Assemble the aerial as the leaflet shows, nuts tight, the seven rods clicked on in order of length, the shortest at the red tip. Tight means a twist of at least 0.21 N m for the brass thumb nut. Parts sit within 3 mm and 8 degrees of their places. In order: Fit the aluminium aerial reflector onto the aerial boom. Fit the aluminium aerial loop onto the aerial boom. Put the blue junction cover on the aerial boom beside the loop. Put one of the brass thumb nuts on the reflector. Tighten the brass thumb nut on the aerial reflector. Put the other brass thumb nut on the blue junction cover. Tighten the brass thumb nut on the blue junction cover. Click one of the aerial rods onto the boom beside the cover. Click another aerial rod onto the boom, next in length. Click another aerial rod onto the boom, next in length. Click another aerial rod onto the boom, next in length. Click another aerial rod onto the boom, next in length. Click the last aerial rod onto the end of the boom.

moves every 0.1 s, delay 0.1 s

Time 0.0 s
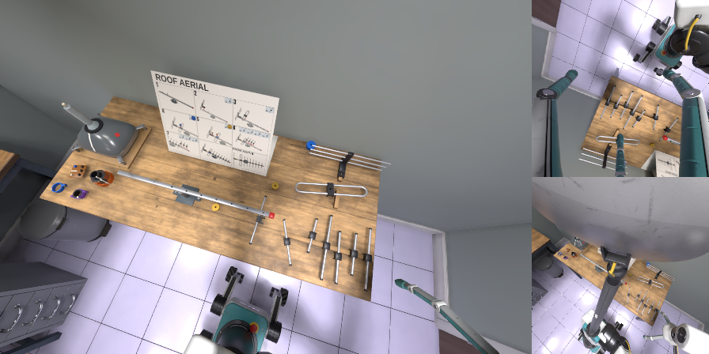C569 R571609208500600500407500537175t500404700i583548700m417548700e572567123

R499499499
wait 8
Rt500502500i498499500m502499500
Rt500507500i493496501m507496501
Rt500525505i477487506m523487506
Rt500529506i475486506m525486506
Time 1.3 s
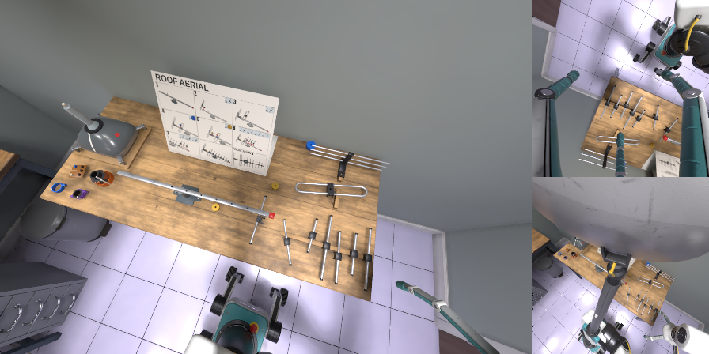C569 R571609208500600500407500537167t500410700i578545700m422545700e572567123

Rt500529504i476486504m524486504
Rt500519501i484491501m516491501
Rt500514499i488493499m512493499
Rt500511498i490494498m510494498
Rt500510498i492495498m508495498
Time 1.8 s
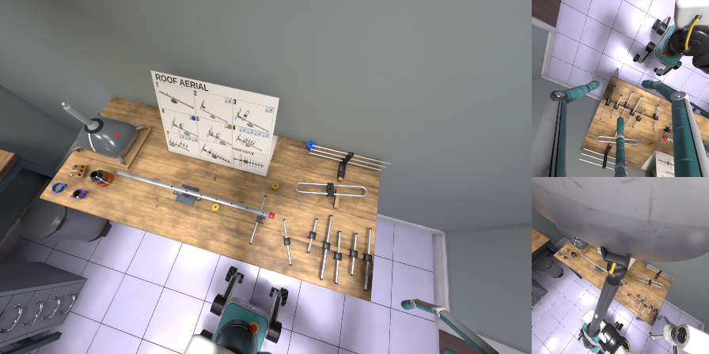C569 R571609208500600500407500537092t500449705i546526705m454526705e572567123

Rt500510497i492495497m508495497
Rt500510497i492495497m508495497
Rt500507497i492496497m508496497
Ri495497498m505497498
hold
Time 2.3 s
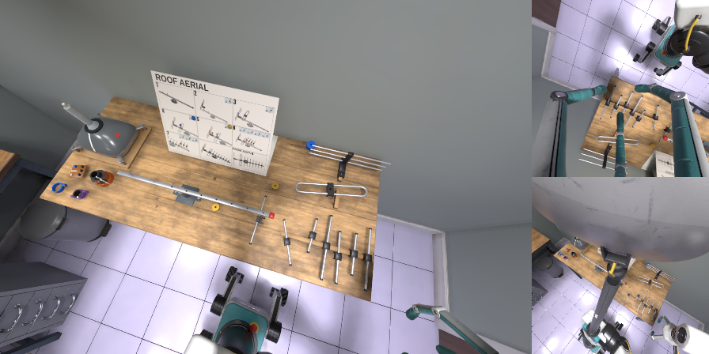C569 R571609208500600500407500537061t500464700i532519701m468519701e572567123

hold
hold
R497498499
R497497499
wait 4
R498496499
R497492498e498492498
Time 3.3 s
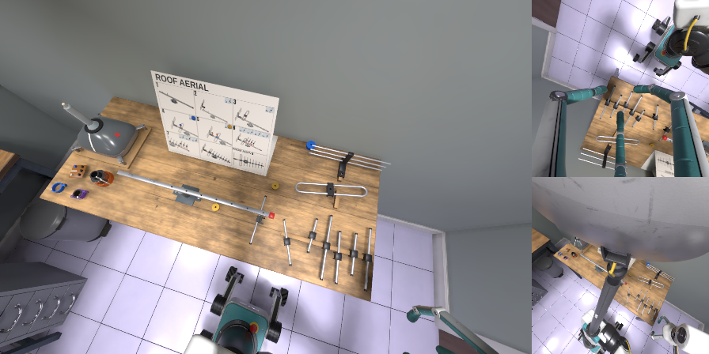C569 R571609208500600500407500537059t500464700i531518700m469518700e572567123

R497486497501500499500e495485496
R497480496e493477494
R497476496e493472495
R498472498e493468497
R498468499501500500500e492466498
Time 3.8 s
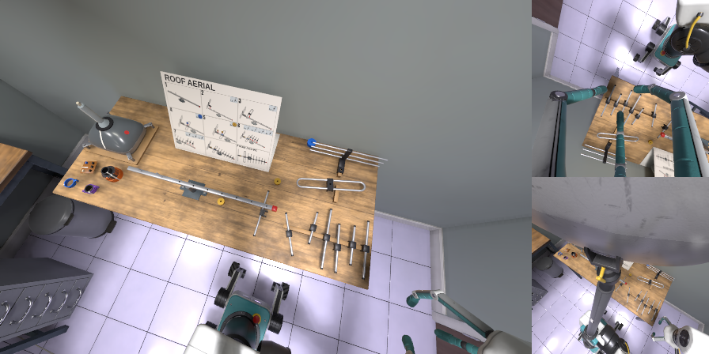C569 R574611215500600501407500537059t500464700i531518700m469518700e571567129

R498467499e493466498
R499470499e494467498
R499471499e495468499
R499474499e496470499
R498474500e497471499
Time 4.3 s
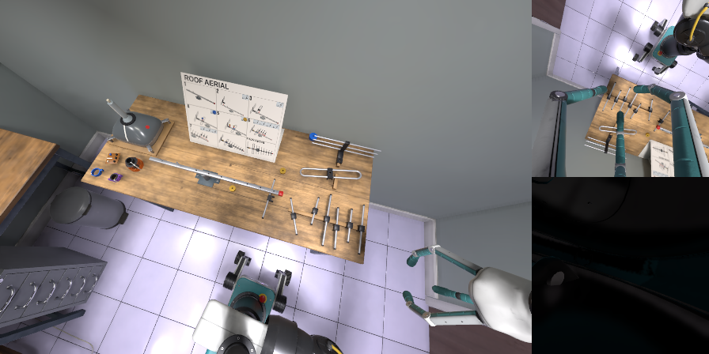C569 R581613233500600501407500537059t500464700i531518700m469518700e574568147

R498475500e498472499
R498475500e499472499
R499474499e501473499
R499473500e502473500
R499474500e502473500
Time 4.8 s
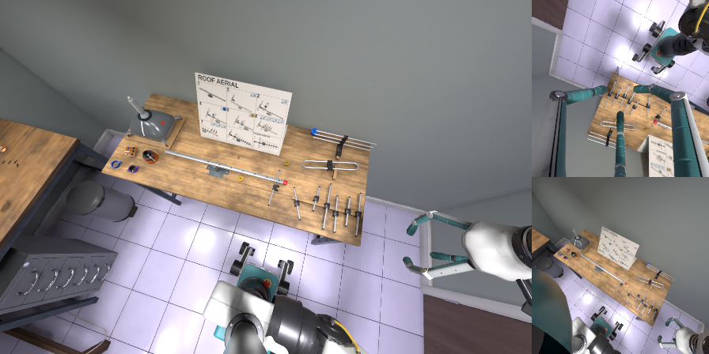C569 R587616250500600501407500537059t500464700i531518700m469518700e579569163

R498474500e502473501
R498475500e503474500
R498474500e503474501
R499473500e503474501
R499474500e503474501
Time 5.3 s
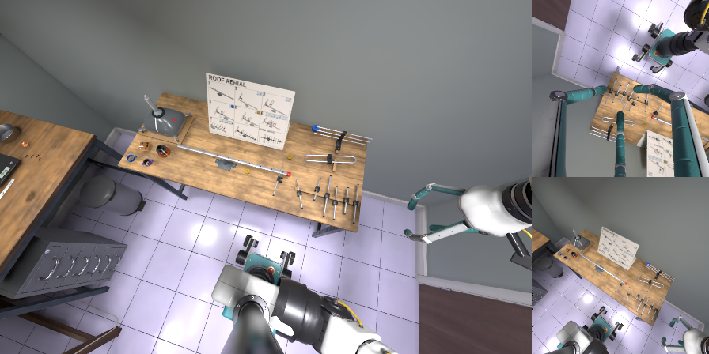C569 R593618265500600501407500537059t500464700i531518700m469518700e584569178

R499473500500500500500e503474501
R499474500e503474502
R499474501e503475502
R499475501e503476501
R499476501e503476501
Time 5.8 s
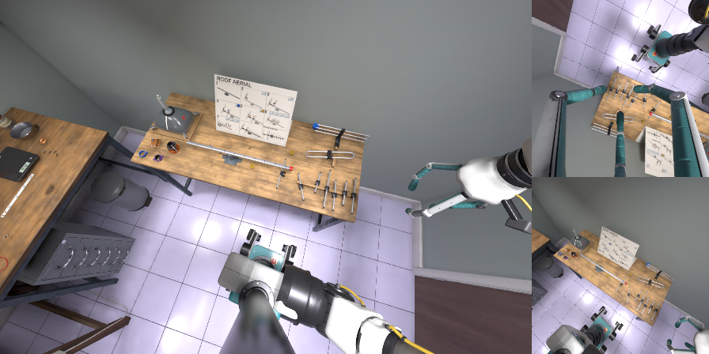C569 R598619278500600501407500537059t500464700i531518700m469518700e589570191

R499475500e503476501
R499475500500500500500e503476502
R498475501e503476502
R499478501e504477502
R499481501500500500500e505478500
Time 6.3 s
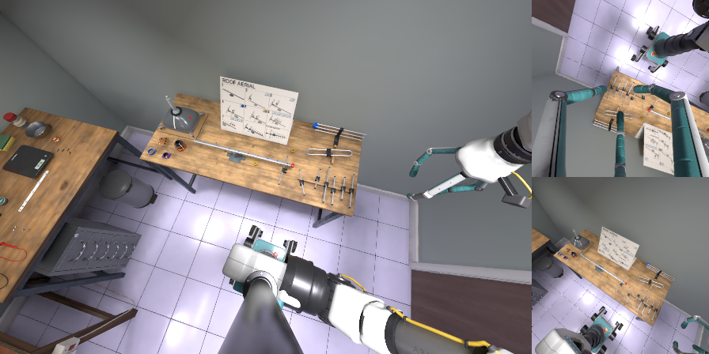C569 R602620288500600500407500537059t500464700i531518700m469518700e593570201

R499487500e505484500
R498492500e504491500
Re503498501
hold
hold
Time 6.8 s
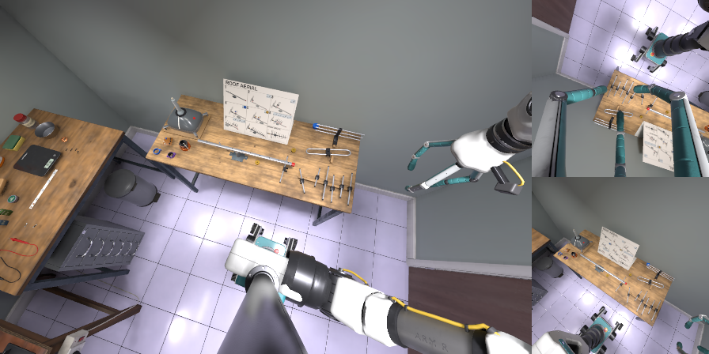C569 R604623293500600500407500537059t500464700i531518700m469518700e595570206

hold
B500501503
B501502510
R498498500 B502505521
B502507533
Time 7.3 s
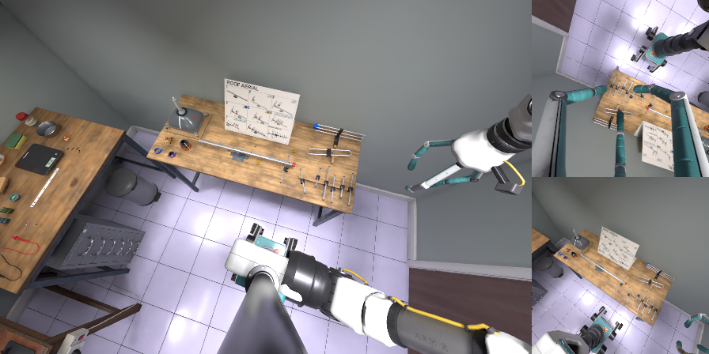C569 R604622294499600500407499537059t500464700i531518700m469518700e595570206

B502510545
R496498500499500499500 B503512554
B504514562
B505515569
B505516575
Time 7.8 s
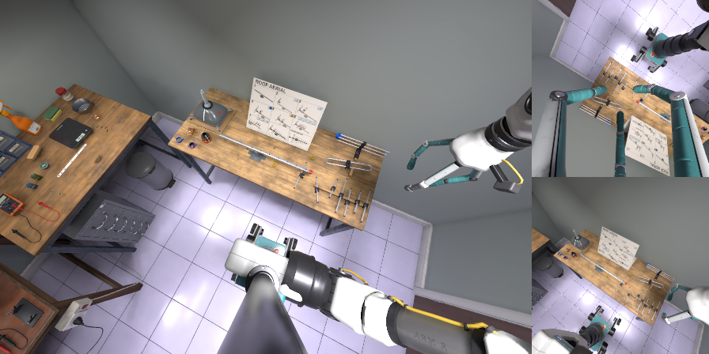C569 R603622294500600500407500537059t500464700i531518700m469518700e594569207

B504517578
B504517580
B505517580
B505517577
B504517573
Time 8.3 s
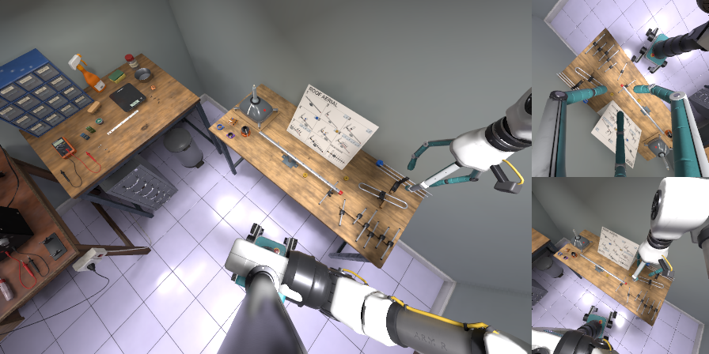C569 R604622293500600499407500537059t500464700i531518700m469518700e594570207

B504515568
B504513562
B503511553
B502510543
B502507532
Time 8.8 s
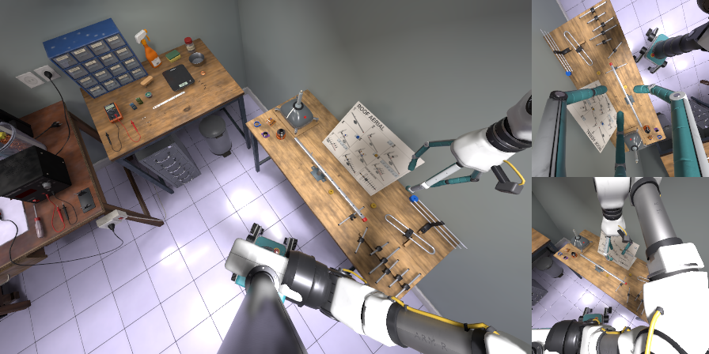C569 R604622293500600499407501537059t500464700i531518700m469518700e595570206

B502504521
B501502510
hold
hold
hold
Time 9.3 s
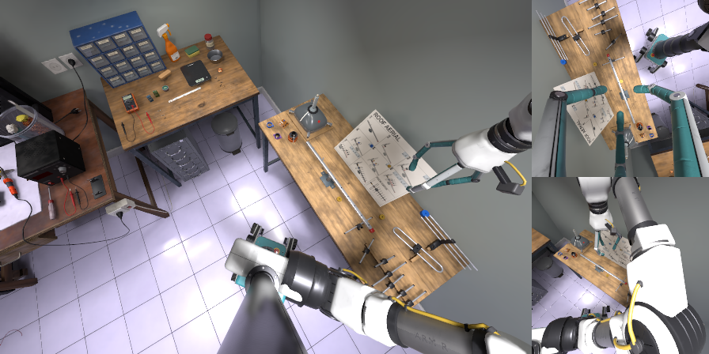C569 R605622293500600499407500537059t500464700i531518700m469518700e596570206

hold
hold
R499499499500501500500
R505502494500504499500
R516509487501512499500
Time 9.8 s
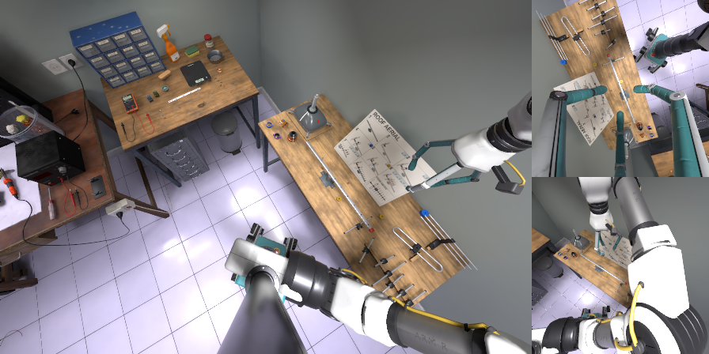C569 R604622293500600500407500537059t500464700i531518700m469518700e595570206

R529519476501521498500e513513476
R540530466501530498500e518520467
R547542458501536498500e522527460
R549553453501541499500e523533456
R545563452501543499500e524539455
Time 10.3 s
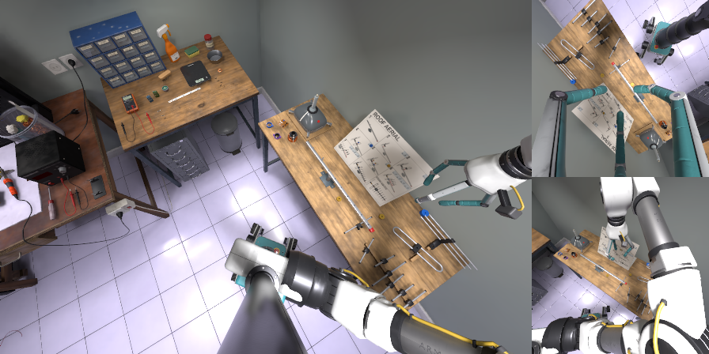C569 R618633282502600500425501566059t500464700i531518700m469518700e600576195

R537570454500542500500e524543458
R527573461500540501500e524545463
R517570469500535501500e523544470
R507564477500530501500e520541477
R501553485499523501500e517535483
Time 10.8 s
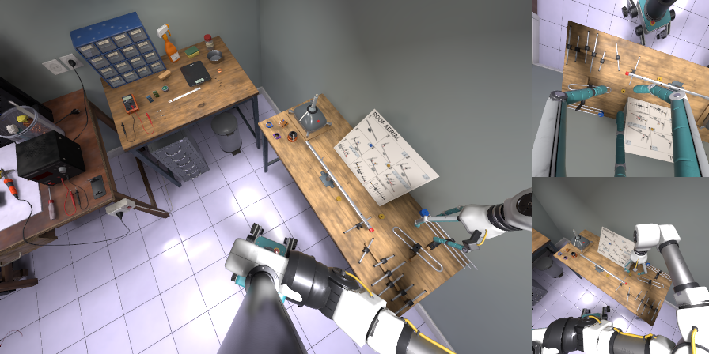C569 R634664264501600501478500598059t500464700i531518700m469518700e609594177

R497540491499517501500e513527489
R497524496500510500500e509518494
R497510497500505500500
R497502498
hold
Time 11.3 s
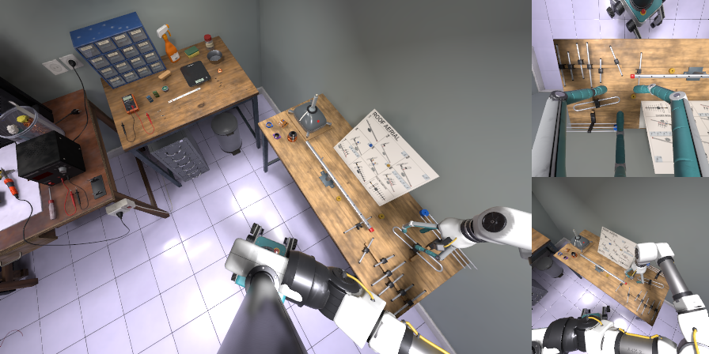C569 R634681260500600500503500600059t500464700i531518700m469518700e614604173

hold
R499498500
hold
hold
hold
R499498500
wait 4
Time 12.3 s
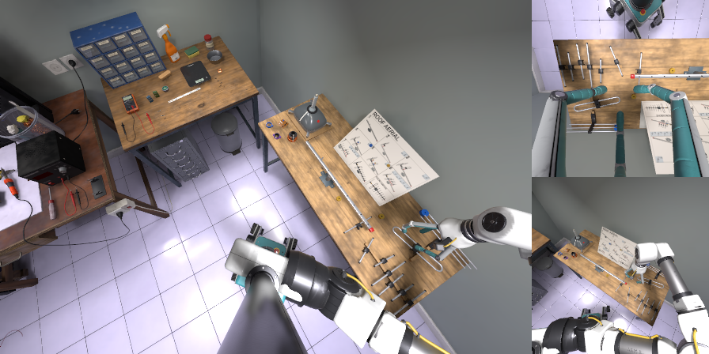C569 R635681260500600500503500600059t500464700i531518700m469518700e614604173

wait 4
R514506499500500499500t500505500i495498500m505498500
R531514499501500498500t500511498i486492497m514492497
R550523498502500497500t500502500i498499500m502499500
R559528497502500496500t500506499i494496498m506496498
R564529496502500496500t500498501i505503501m495503501
R565530497502500495500e519525509
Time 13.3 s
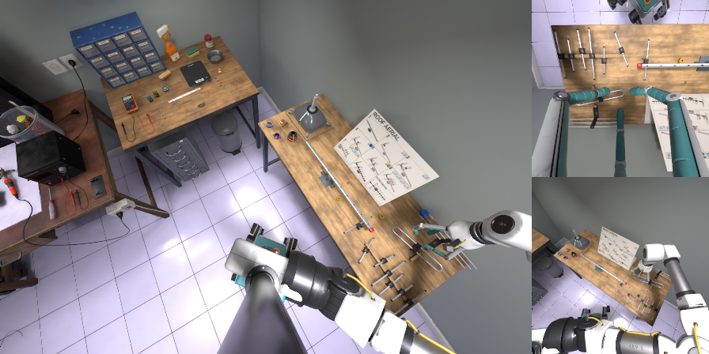C569 R650688259502600502503498600044t500471699i524514699m476514699e618609174

R565530497502499495500i504502501
R565530497502499495500
R565530497502500495500t500499500
R565530497502500495500
R565529497502500495500
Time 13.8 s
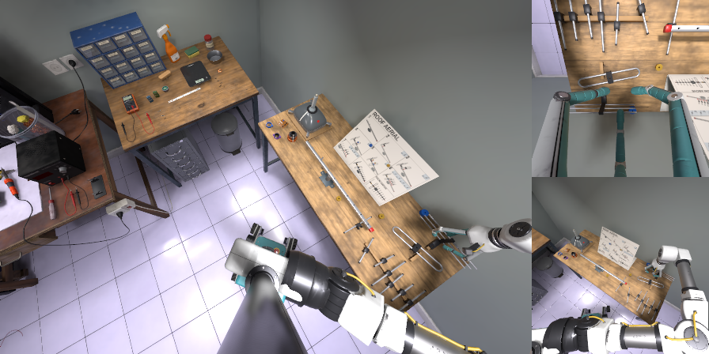C569 R680702258507600505502495600048t500470700i526515699m474515699e626620179

R564529497502499495500
R560527498502500495500
R553526498502500495500
R538526498
R524526498501500497500
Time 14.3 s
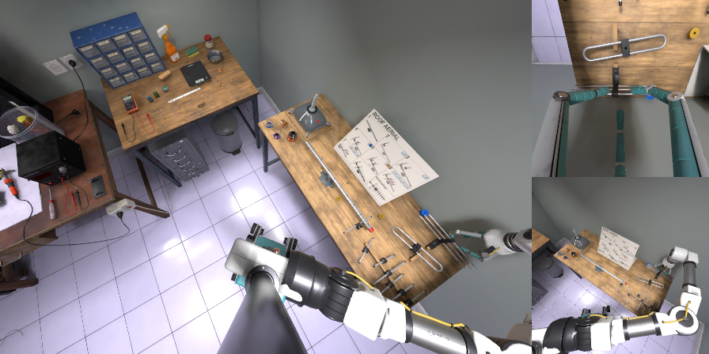C569 R708715258512599508501492600048t500469700i526515699m473515699e635637188

R511520498
R503512499
R498505499
R497502499
R497500499500500499500
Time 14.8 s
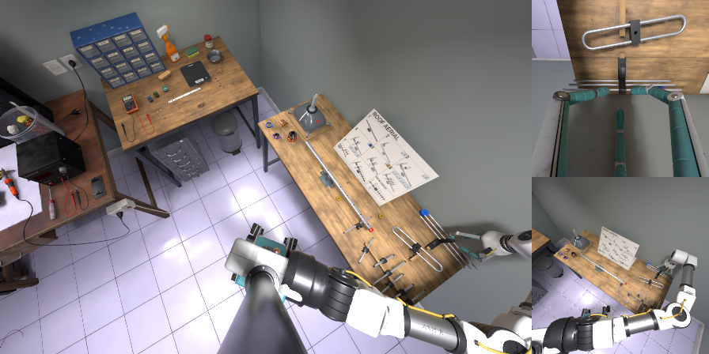C569 R715724257514599509501491600048t500469700i526515699m473515699e636646191

hold
hold
hold
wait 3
R497498498
hold
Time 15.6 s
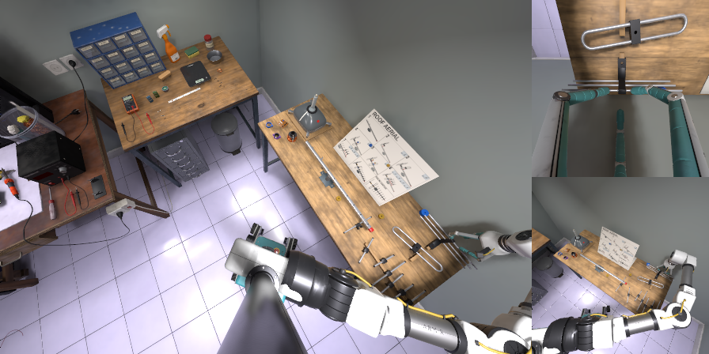C569 R715725257515598508501491600048t500469700i526515699m473515699e636645191

hold
R497498498
hold
hold
R495514499
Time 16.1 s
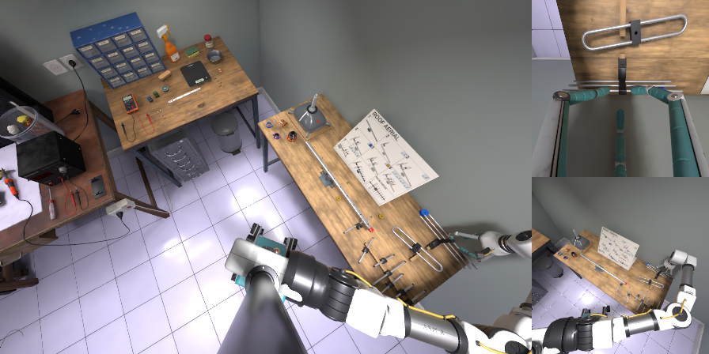C569 R715725257515598508501491600048t500469700i526515699m473515699e636644191

R493530500
R493544500
R495546500
R497544499
R498539499
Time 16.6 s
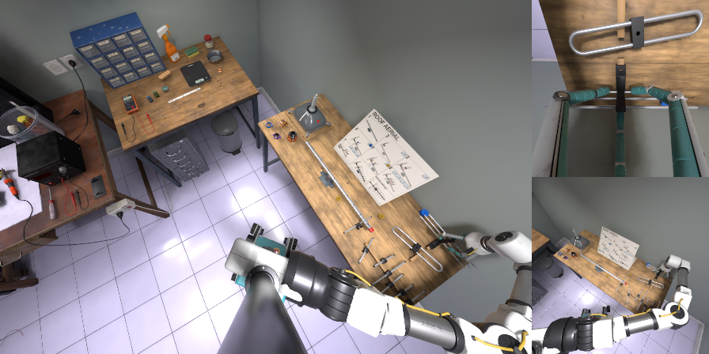C569 R713740257515599508501491600048t500469700i526515699m473515699e637648191

R498528499
R498518498
R498507498
R497503499
hold
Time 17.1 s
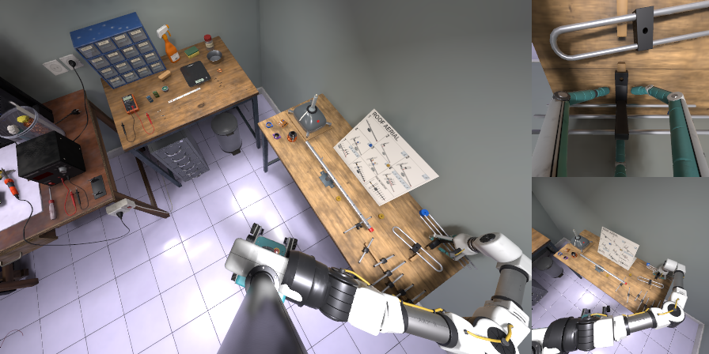C569 R713751257515598508501491600048t500469700i526515699m473515699e637654193

hold
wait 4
R499497499
hold
hold
hold
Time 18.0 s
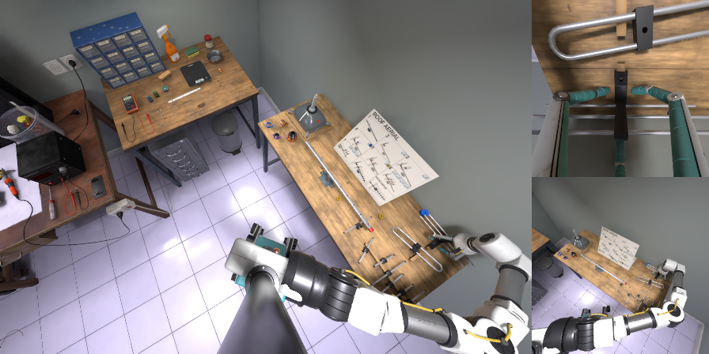C569 R713751258515598509501491600048t500469700i526515699m473515699e637655193

Rt500503500i498499500m502499500
R499498500t500505500i496498500m504498500
Rt500505500
Rt500505500i496498500m504498500
Rt500505500i496498500m504498500
R498498498t500505500i496498500m504498500
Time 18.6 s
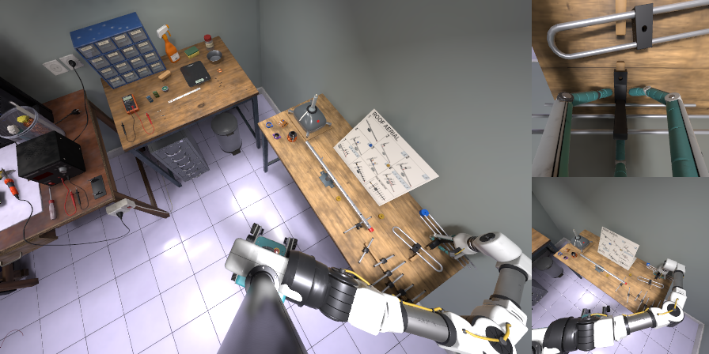C569 R714751258515598509501491600036t500476699i522512699m478513699e637656193

Rt500505500i496498500m504498500
Rt500505500i496498500m504498500
R498498499t500505500i496498500m503497500
Rt500500499i501500500m503497500
Rt500499500i501500500m504497500
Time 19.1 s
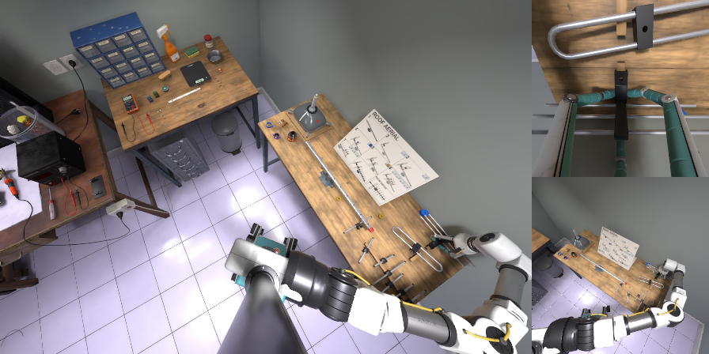C569 R714751258515598508501491600025t500482700i517511700m484510699e637655193

Rt500505499i495497499m504498499
Rt500511497i488493496m509495496
R498495499i489493497m508496497
R497482499i489492496m509494496
R495466501t500509497i488491495m509494496
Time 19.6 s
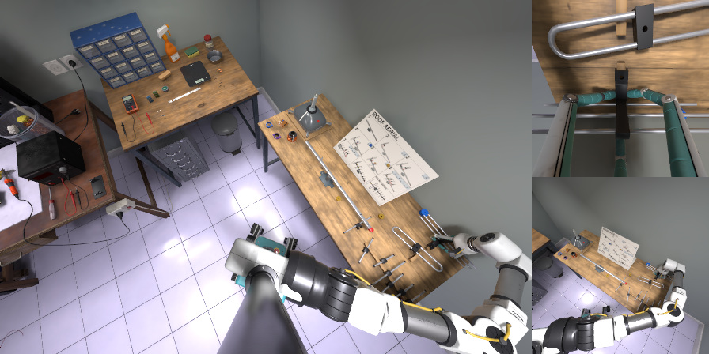C569 R713751258515599508501491600021t500484699i516511699m487508699e637655193

R486461506500497500500t500510497i487491495
R475465512500494500500i486490495m510494497
R460477521500490500500t500512496i485489494m511494496
R450484527500488500500t500513495i483487493m513493495e497483495
R443490531500487500500
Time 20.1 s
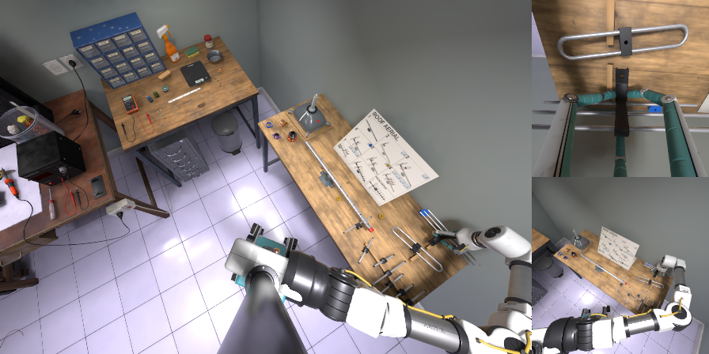C569 R704738263515598509493492599020t500484699i516511699m488507698e636644191

R442491533501486500500t500513496
R441492533501486501500
R441491533500486501500
R441492533500485501500
R441492533500485501500
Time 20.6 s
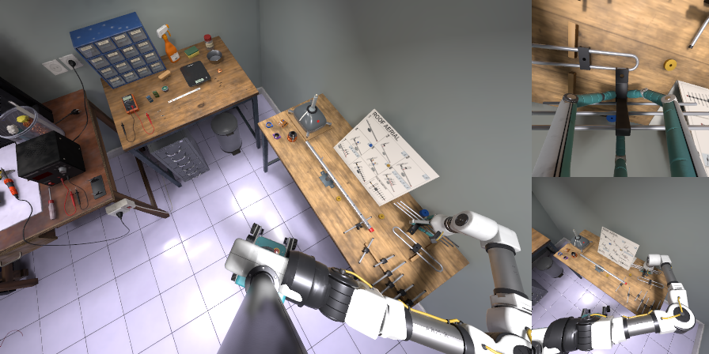C569 R679734278513598512472492596019t500485699i516511699m489507698e635638189

R442492534500485501500
R442492534500486501500
R443492536500486500500i483486493m511493496
R443492537500486500500
R444492538500485500500e502563534
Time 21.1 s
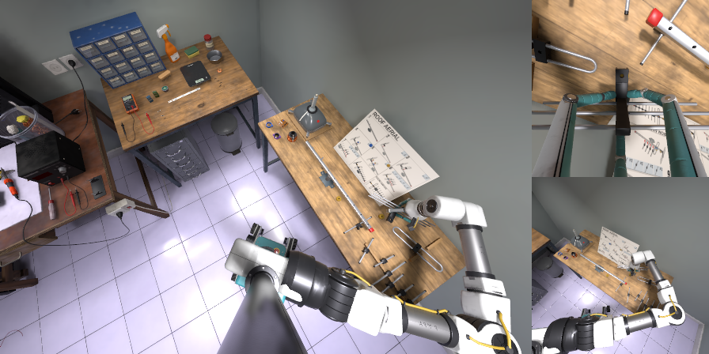C569 R653731294509598515451492587019t500485699i516511699m489507698e638653193

R445492539500485500500
R446491541500485500500
R447492542500486500500
R448492543500486500500i484485493
R449492544500485500500
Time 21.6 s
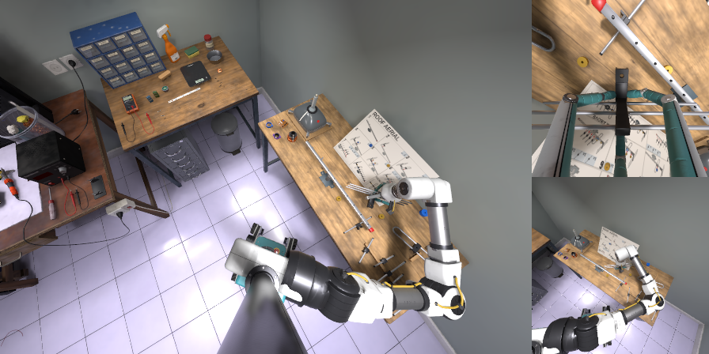C569 R630729312505598516433491574019t500485699i516511699m489507698e638679212

R450492545500485500500
R451492546501485500500m510494497e490509557
R452492547501486500500e492497554
R454491548501486500500e491491553
R455492549500486500500e487492555
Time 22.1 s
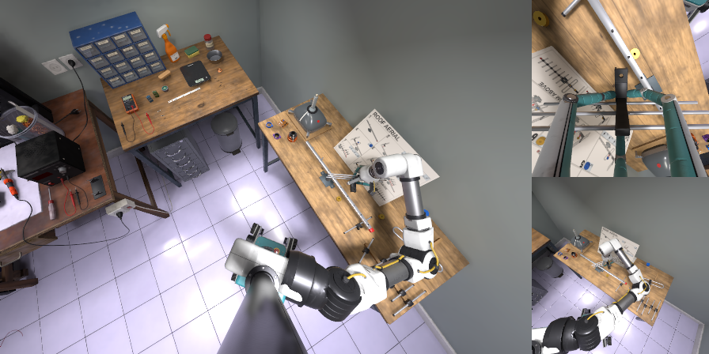C569 R608726332502598517418491556019t500484699i516510699m489507698e634686239

R456492550500485500500e485489554
R457492551501485500500e481489553
R458491552501486500500e477490552
R458492552501486500500
R458492552501486500500
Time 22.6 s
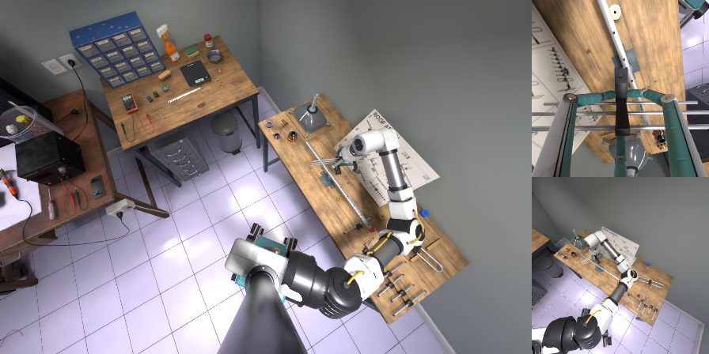C569 R589723355498599517407491537019t500484699i516510699m489507698e626682264

R458492552501486500500
R458492552501486500500
R458492552501485500500
R459493551501486500500
R462496548501487500500
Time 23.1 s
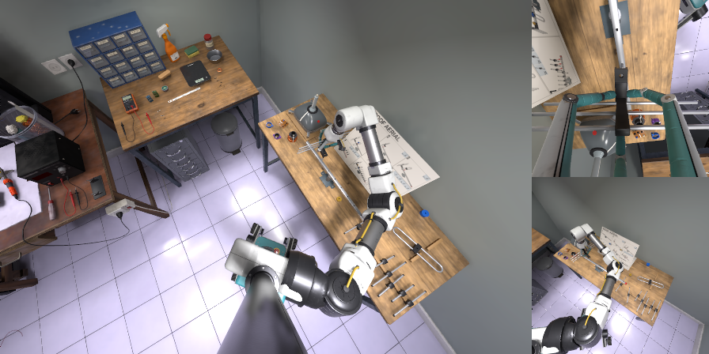C569 R571720379493599515402491515019t500484699i516510699m489507698e610677287

R467502541501489499500
R476512529502492499500i483485492m509494497
R485520517502495500500
R493521507
R498515501
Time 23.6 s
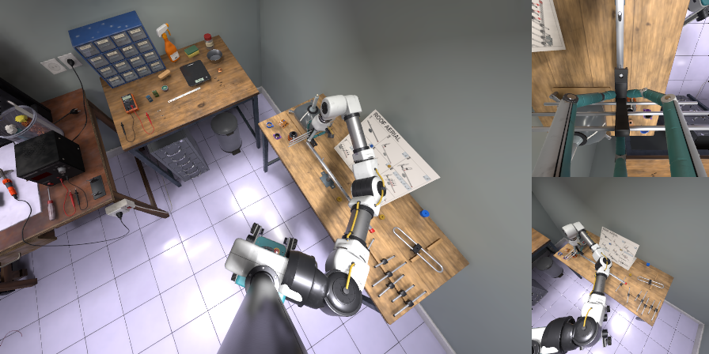C569 R560724393491598515400491501019t500484699i516510699m489507698e596672299

R499507499
R499503499
hold
hold
hold
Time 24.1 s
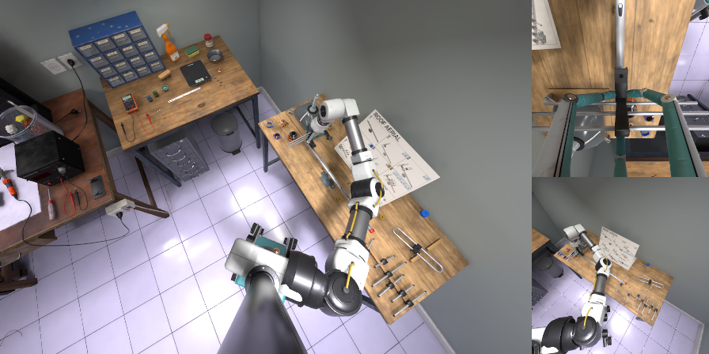C569 R560728393491598516400491501019t500484699i516510699m489507698e595675299

R499498499
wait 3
R499499499
hold
hold
R501504498495500497500
R502508497491501495500
R501509497492501495500
R499506498
